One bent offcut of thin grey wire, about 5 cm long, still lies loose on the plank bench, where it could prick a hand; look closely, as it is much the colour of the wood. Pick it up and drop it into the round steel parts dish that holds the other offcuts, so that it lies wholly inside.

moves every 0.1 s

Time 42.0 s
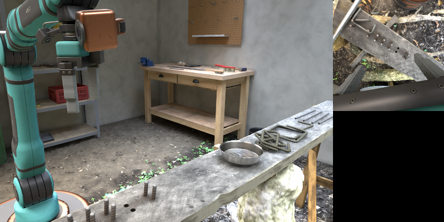C515 R455533384500600500507500600110

R499499501
R505501506
R515505514500501500500
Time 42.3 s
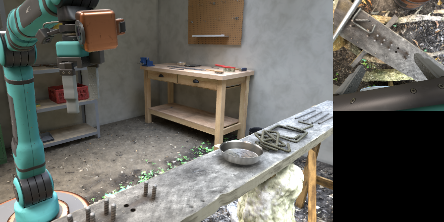C515 R455533384500600500507500600110

R529511525500502500500
R542517535500502500495
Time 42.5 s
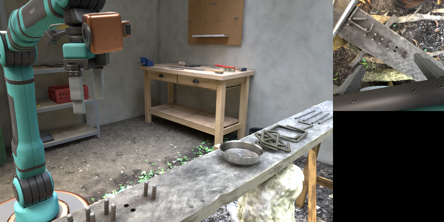C515 R458535386500600500508500600110

R551520542500502500500
R556522546500502499483
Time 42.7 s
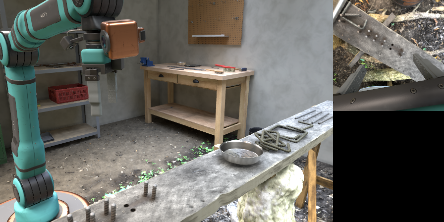C515 R466538392499600500509500600105

R557523547500503499500
R558523548500503499483
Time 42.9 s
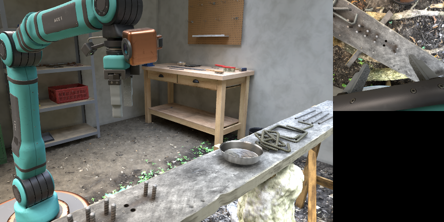C515 R475542399500600500510500599088

R558523547500503499500
R558523548500503500483
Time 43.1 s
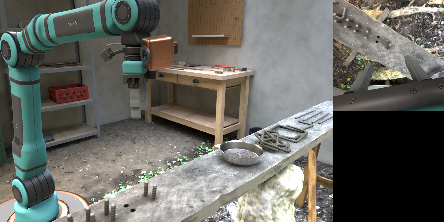C515 R484545407500600500512500599071

R558523548500503500500
R558523548500503499483
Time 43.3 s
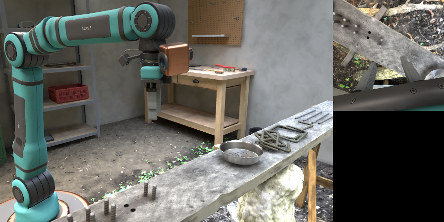C515 R493549414499600500514501599054

R558523547500503499500
R558523547501503499484
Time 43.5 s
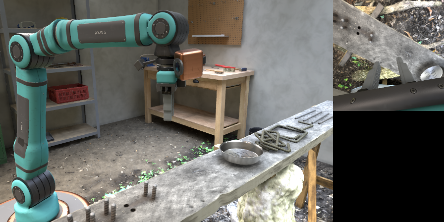C515 R502553421500600499515501599036

R556522546
R553521543501502499500
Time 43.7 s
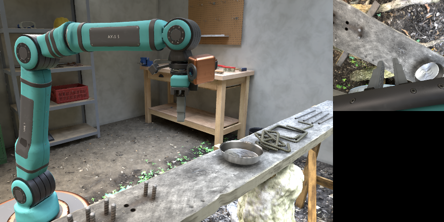C515 R511557428500600500517500599020

R544518537500502499500
R535514530500503499500
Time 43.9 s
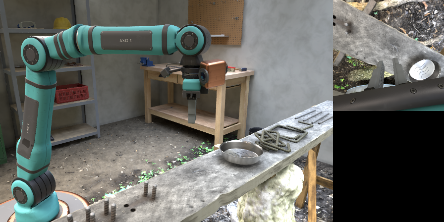C515 R519560434500600500518500598020

R523509521
R513504512500501500497
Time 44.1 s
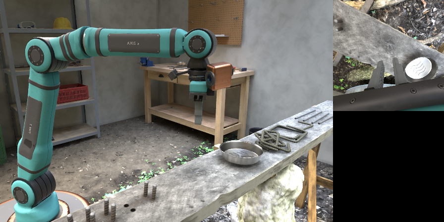C515 R524562438500600500519500598020

R505501505500500500497
R501499502
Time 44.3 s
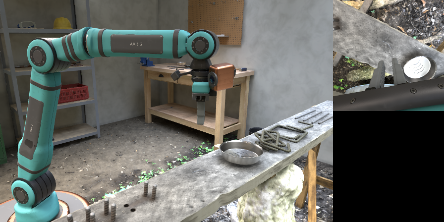C515 R525563439500600500519500598017

hold
hold
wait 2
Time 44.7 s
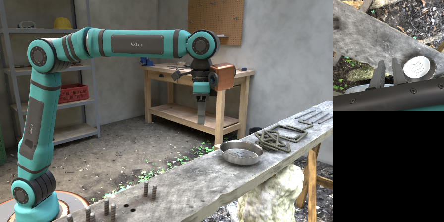C515 R525563439500600500519500598017

hold
hold
R498498501
R498497501
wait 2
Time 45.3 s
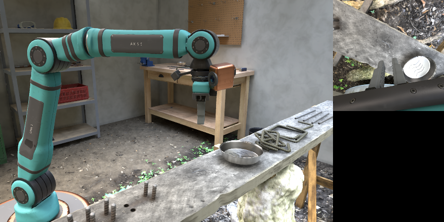C515 R525562439500600500519500598017

hold
R499501501
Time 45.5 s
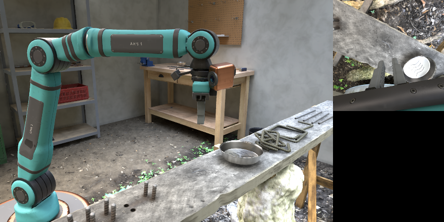C515 R525562439500600500519500598017

R502510501
R505523501
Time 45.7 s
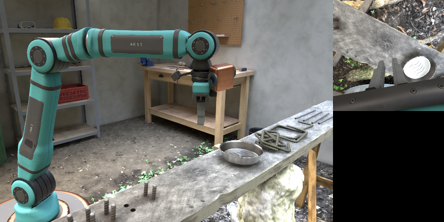C515 R525564439500600500519500598017

R510541501
R513555501500499500500
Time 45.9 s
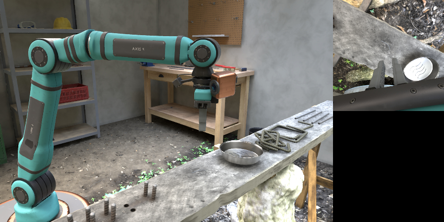C515 R527570439500600500519500598017

R513564501
R511566501500499499500
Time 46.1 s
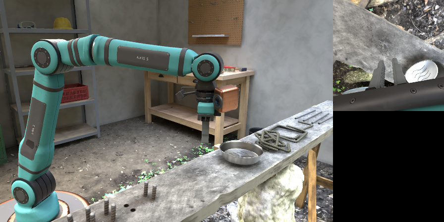C515 R529581440500600500518500598017

R506562501500499499500
R502555501
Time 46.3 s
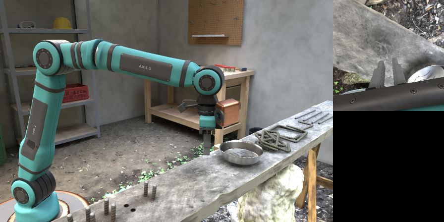C515 R530591440500600500518500598017

R500543500
R499531500
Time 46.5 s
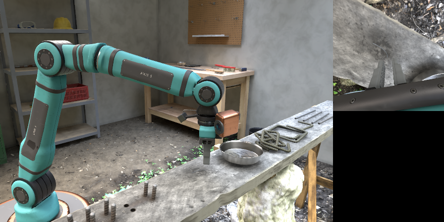C515 R530598439500600500518500598017

R499518500
hold
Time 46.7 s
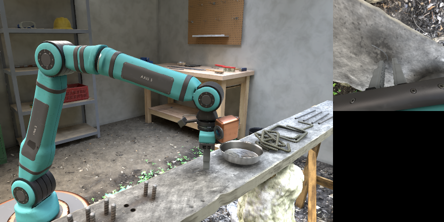C515 R530601439500600500518500598017

hold
hold
hold
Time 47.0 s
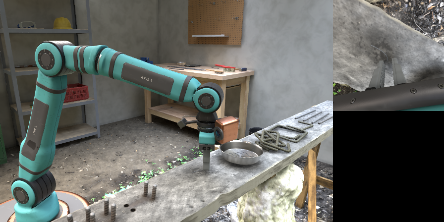C515 R530601439500600500518500598017

R499499501
R499501501
R499503502500499500500
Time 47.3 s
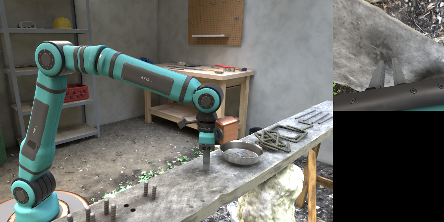C515 R530602439500600500518500598017

R499504502
R499505501
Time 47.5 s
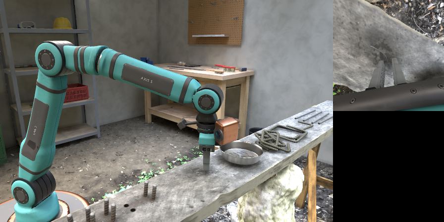C515 R530603440500600500517500599017

R499506501
R499507500
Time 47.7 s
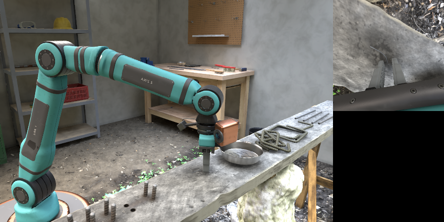C515 R530604440500600500517500599017

R499507501
R499499501
hold
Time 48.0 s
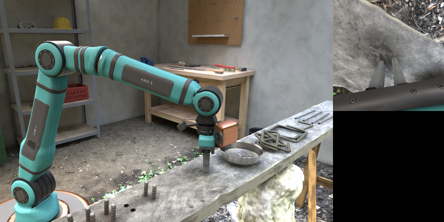C515 R530604440500600500517500599017

hold
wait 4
R499500501500500500497
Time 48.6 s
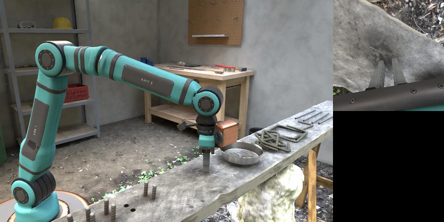C515 R530604440500600500517500599017

hold
R499500501500500500497
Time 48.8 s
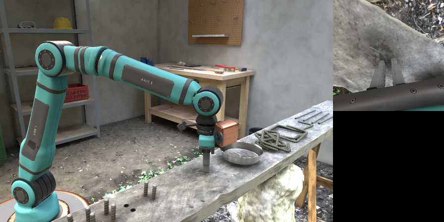C515 R530604440500600500517500599011

hold
R499500500500500500497
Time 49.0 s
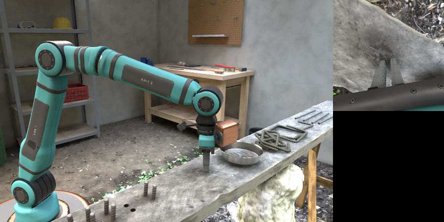C515 R530604440500600500517500599007

hold
R500500500500500500497
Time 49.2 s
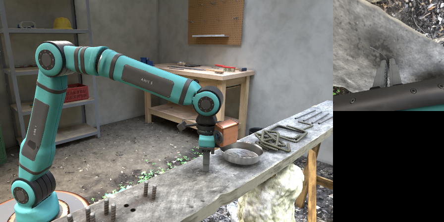C515 R530604440500600500517500599001

hold
R500500501
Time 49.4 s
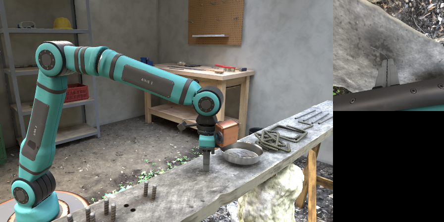C515 R530604440500600500517500599001

hold
R499500501
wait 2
R499488501
R501475502
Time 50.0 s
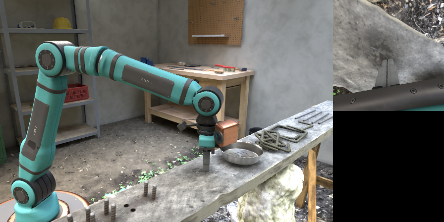C515 R530604440500600500517500599001

R508459506
R518452511
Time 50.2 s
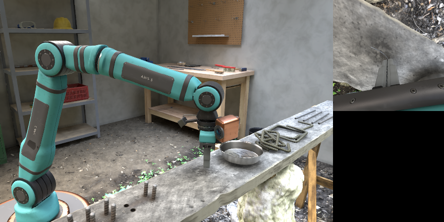C515 R531599440500600500517500599001

R535459519
R549473526
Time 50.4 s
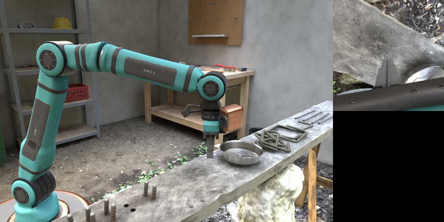C515 R535591442500600500517500599001

R559487532
R563495535
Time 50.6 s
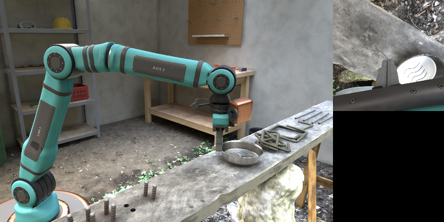C515 R544588446500600500517500599001

R564500536
R562504534
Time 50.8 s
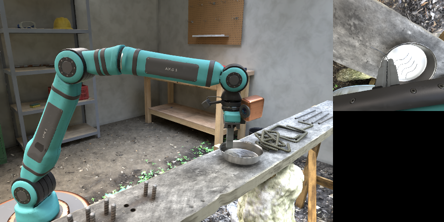C515 R554588452500600500517500599001

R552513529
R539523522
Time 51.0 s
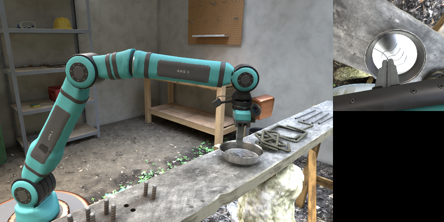C515 R563589457500600500517500599001

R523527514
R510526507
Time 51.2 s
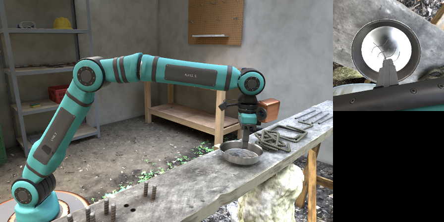C515 R568594460500600500517500599000

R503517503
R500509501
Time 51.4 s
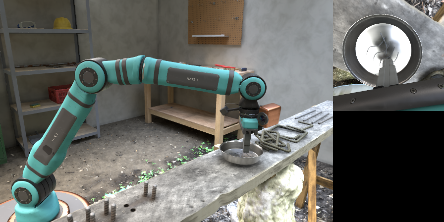C515 R569598460500600500517500599000

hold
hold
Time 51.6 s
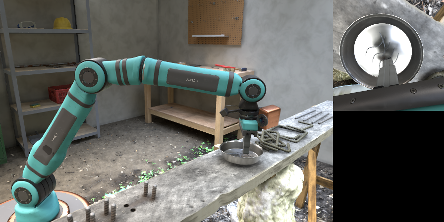C515 R569599460500600500517500599000

hold
R499499500500500500526
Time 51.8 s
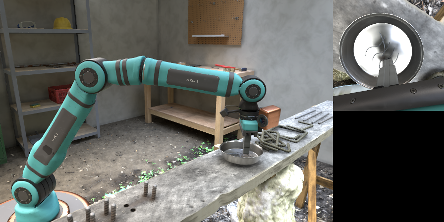C515 R569599460500600500517500599000

hold
hold
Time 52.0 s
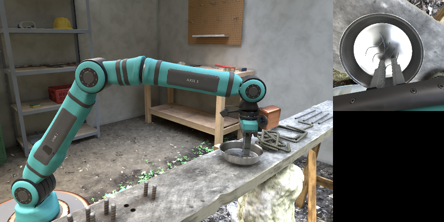C515 R569599460500600500517500599025

R499498501
R499497501
R499488501
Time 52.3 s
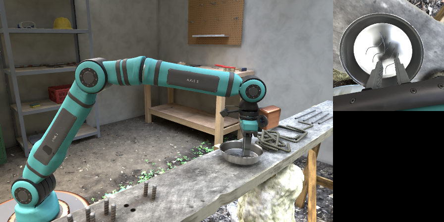C515 R569599460500600500517500599026

R499475501500500500509
R497457500
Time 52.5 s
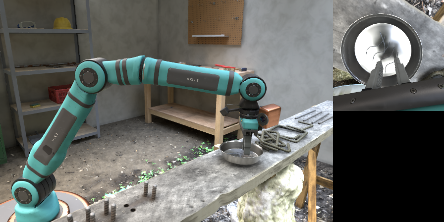C515 R569597460500600500517500599032

R493443500500500500526
R488437499
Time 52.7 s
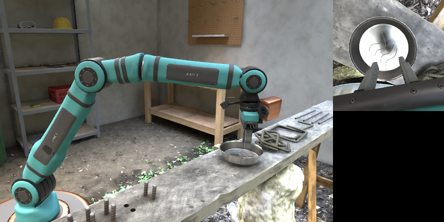C515 R568589460500600500517500599056

R483439499500500500524
R482449499
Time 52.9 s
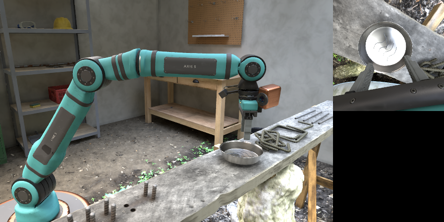C515 R567581460500600500517500599068

R483460500
R488474500
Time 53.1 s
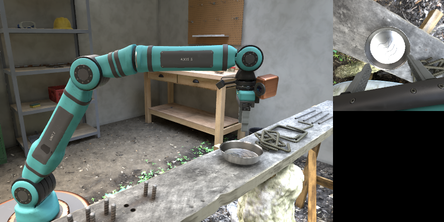C515 R564572460500600500517500599080

R493485500
hold
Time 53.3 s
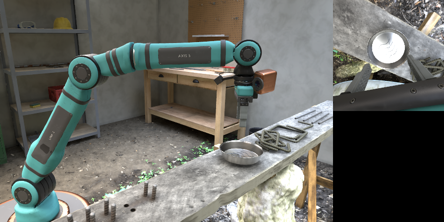C515 R562569460500600500517500599080

hold
hold
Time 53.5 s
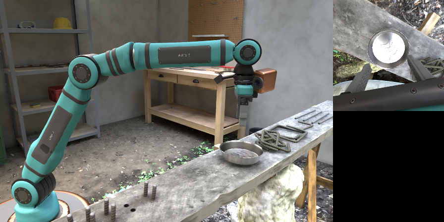C515 R562569460500600500517500599080

hold
hold
